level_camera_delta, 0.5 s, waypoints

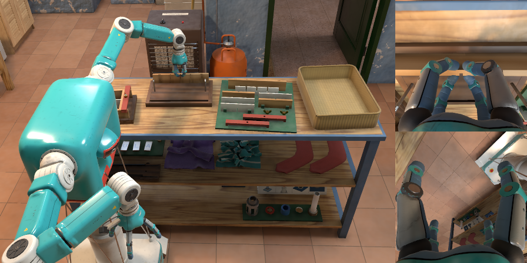R -229 1027 716, 0 100 0, 6 0 100, 126, tips 0 -73 123, 72 0 123, 0 72 123, -72 0 123. L -134 1159 1816, 0 100 -2, 74 1 67, 14, tips 0 12 122, 13 0 122, 0 -15 122, -15 0 122. Base. Camera 1240, -2 65 76, 100 4 0

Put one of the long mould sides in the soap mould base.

R501500499i500500500r500500500 L502506500500500499486t501479486i469498475m502534471r533497475 B500500500
